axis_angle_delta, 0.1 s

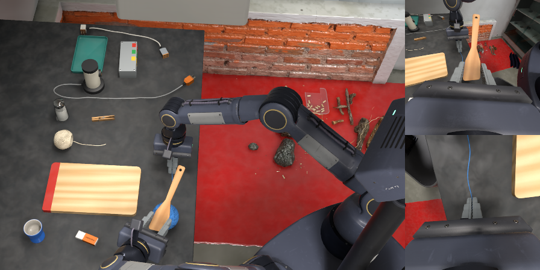R 541 118 814, -18 16 -97, 66 75 1, 1. L 354 288 990, 44 -77 -47, -87 -50 1, 39. Camera -174 599 2309, 42 -35 -83, -60 -80 3

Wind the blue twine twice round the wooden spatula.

right position: -0.1 0.0 -0.2; rotation: -0.98 0.19 0.02 0.1; gripper: 0.0
left position: 0.0 0.0 0.0; gripper: 2.9
